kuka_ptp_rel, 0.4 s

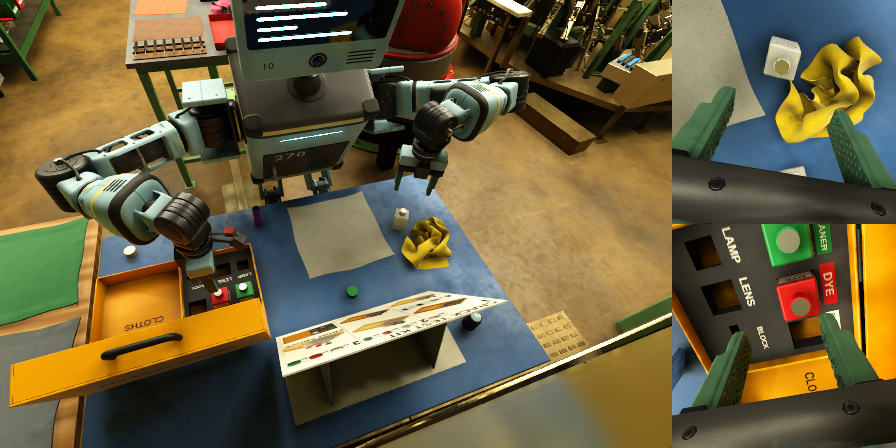R joints 127 64 -84 115 -82 100 -37, 450 -316 135, 1 -1 -100, 100 0 1, 55. L joints 148 57 -96 132 114 -94 46, 359 229 178, 0 1 -100, 47 88 1, 75. Torso joints 378. Base. Camera 864 -199 812, -56 24 -80, 32 95 6

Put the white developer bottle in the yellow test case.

R: PTP_REL {A1 2.12, A2 1.71, A3 1.71, A4 3.02, A5 2.95, A6 2.36, A7 1.90}
R: GRIP(59.3)
L: PTP_REL {A1 -5.52, A2 1.19, A3 -5.48, A4 5.02, A5 -9.59, A6 6.06, A7 0.98}
L: GRIP(70.5)
